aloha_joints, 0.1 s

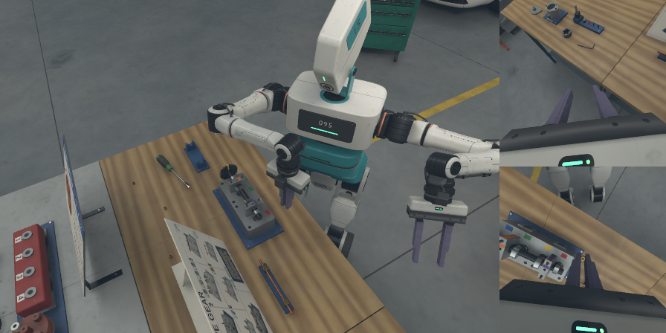R joints 106 16 -83 89 -75 101 -91, 436 -27 145, 0 1 -100, 25 97 1, 9. L joints 123 76 -98 118 -102 91 50, 485 399 192, 54 19 -82, 20 -97 -9, 50. Torso joints 313. Base. Camera 1046 186 1025, -59 -33 -73, -44 90 -5
[2.150, 1.321, -1.703, 2.062, -1.776, 1.586, 0.872, 0.39, 1.843, 0.279, -1.455, 1.546, -1.306, 1.758, -1.581, 0.07, 0.313, 0.000, 0.000, 0.000]

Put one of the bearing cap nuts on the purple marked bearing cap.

[2.149, 1.320, -1.704, 2.062, -1.777, 1.586, 0.873, 0.39, 1.902, 0.384, -1.477, 1.572, -1.252, 1.778, -1.932, 0.00, 0.314, 0.000, 0.000, 0.000]
